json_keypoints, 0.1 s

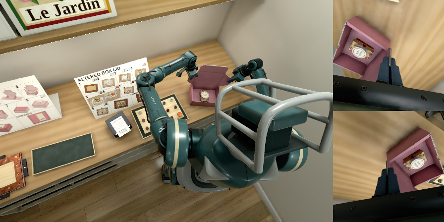R 550 -197 164, 10 26 -96, -90 44 2, 2. L 554 71 164, 10 -25 -96, 91 42 -1, 2. Base. Camera -94 296 1063, 40 -7 -91, 3 -100 9
{"right": {"points": [538.1, -228.0, 279.3, 560.5, -202.1, 163.8, 540.4, -192.3, 164.2]}, "left": {"points": [542.3, 100.1, 279.7, 564.4, 75.3, 163.8, 544.2, 65.9, 164.1]}, "base": [0.0, 0.0, 0.000]}

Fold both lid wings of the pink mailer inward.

{"right": {"points": [527.6, -220.8, 276.6, 552.1, -199.2, 160.7, 536.0, -187.3, 161.3]}, "left": {"points": [530.6, 92.5, 275.9, 554.8, 71.5, 159.8, 538.4, 60.1, 160.2]}, "base": [-0.1, 0.2, 0.000]}
